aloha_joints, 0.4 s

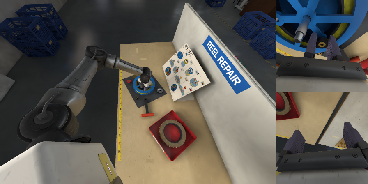R joints 104 72 -94 125 99 -95 53, 400 -340 361, 0 0 -100, 0 -100 0, 94. L joints 73 55 -103 92 78 -64 -129, 505 361 67, 0 0 -100, 18 -98 0, 26. Torso joints 409. Head 52 60. Camera 200 53 741, 30 39 -87, 79 -61 0
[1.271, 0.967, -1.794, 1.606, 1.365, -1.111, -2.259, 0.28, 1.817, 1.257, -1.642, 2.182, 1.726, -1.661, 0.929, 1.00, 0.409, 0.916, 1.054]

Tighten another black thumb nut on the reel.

[1.271, 0.967, -1.794, 1.606, 1.365, -1.111, -2.259, 0.44, 1.817, 1.256, -1.642, 2.182, 1.726, -1.661, 0.929, 1.00, 0.409, 0.913, 1.053]
